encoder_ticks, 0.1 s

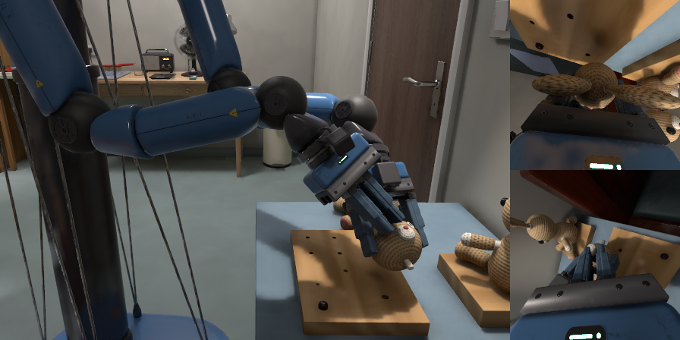R joints -23 16 89 -10 -59 -123, 653 -5 922, 71 15 -68, -32 -80 -51, 12. L joints -11 19 77 25 -58 -36, 660 22 873, 53 -47 -71, 66 75 -1, 72. Torso joints 705. Base. Camera 794 -542 1188, -53 78 -34, 83 56 0
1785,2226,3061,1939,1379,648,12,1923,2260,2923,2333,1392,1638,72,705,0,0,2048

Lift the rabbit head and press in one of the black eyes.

1785,2227,3052,1938,1387,649,0,1923,2260,2923,2333,1392,1638,62,705,0,0,2048
